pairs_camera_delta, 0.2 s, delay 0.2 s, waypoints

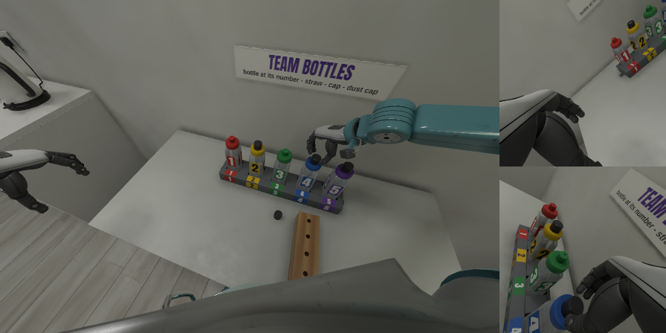R 217 -35 535, 0 62 79, -44 -71 55, 36, tips 15 22 124, 21 72 125, 4 74 125. L -428 49 381, 0 62 79, -26 76 -60, 85, tips 15 3 124, 21 -97 125, 4 -97 125. Base. Camera 622, 0 -62 -78

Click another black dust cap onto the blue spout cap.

R: position x=-2 y=+2 z=+3 rotation rx=-0.5 ry=+0.0 rz=+0.0 grip=-5 thumb thumb_x=+0 thumb_y=+3 thumb_z=+1 index index_x=+0 index_y=-3 index_z=+1 middle middle_x=+0 middle_y=-5 middle_z=+1 | L: position x=-1 y=-1 z=+0 grip=-1 thumb thumb_x=+0 thumb_y=+0 thumb_z=+0 index index_x=+0 index_y=+0 index_z=+0 middle middle_x=+0 middle_y=-1 middle_z=+0 | base forward=+0 left=+0 turn_left=+0.0
